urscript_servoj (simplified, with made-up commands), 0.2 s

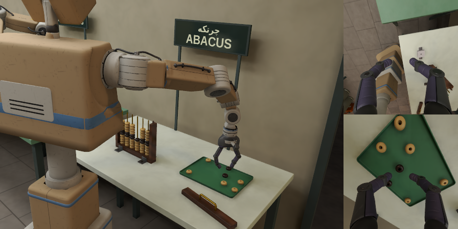R joints 81 48 -123 53 -54 18 -17, 405 -529 64, 0 1 -100, -49 87 1, 39, tips 0 -28 146, 0 27 147. L joints 124 46 -121 114 -75 18 -52, 359 327 285, 0 0 -100, 89 -45 0, 39, tips 0 28 146, 0 -28 147. Torso joints 586. Base. Camera -742 -667 712, 88 31 -35, 34 -94 4
right: servoj([1.4216, 0.8397, -2.1394, 0.9173, -0.9390, 0.3117, -0.3040])
right: rq_move(176)
right: set_thumb([0.000, -0.028, 0.146])
right: set_index([0.000, 0.027, 0.147])
left: servoj([2.1592, 0.8034, -2.1181, 1.9931, -1.3076, 0.3118, -0.9139])
left: rq_move(176)
left: set_thumb([0.000, 0.028, 0.146])
left: set_index([0.000, -0.028, 0.147])
set_torso([0.586])
set_base([0.000, 0.000, 0.0000])

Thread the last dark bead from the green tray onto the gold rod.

right: servoj([1.3238, 0.7807, -2.1470, 0.7818, -0.8638, 0.3621, -0.3218])
right: rq_move(175)
right: set_thumb([0.000, -0.029, 0.146])
set_base([0.000, 0.000, -0.0001])
